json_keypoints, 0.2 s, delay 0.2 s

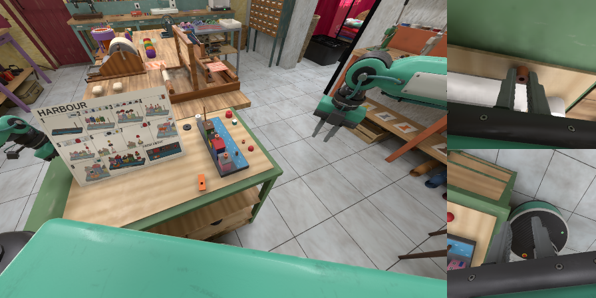R 532 -266 202, 0 1 -100, -48 -88 -1, 27. L 440 707 29, 19 -29 -94, 84 54 1, 15. Base. Camera 130 12 556, 64 9 -76, 14 -99 0
{"right": {"points": [531.9, -267.4, 322.1, 542.9, -245.1, 202.3, 520.2, -286.2, 201.8]}, "left": {"points": [416.8, 741.5, 141.1, 454.8, 716.0, 28.8, 425.5, 697.2, 28.5]}, "base": [0.0, 0.0, 0.000]}

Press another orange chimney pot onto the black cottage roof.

{"right": {"points": [531.8, -267.5, 322.2, 542.8, -245.0, 202.5, 520.1, -286.1, 201.9]}, "left": {"points": [413.9, 742.6, 221.6, 442.6, 709.9, 109.3, 424.4, 700.9, 109.1]}}
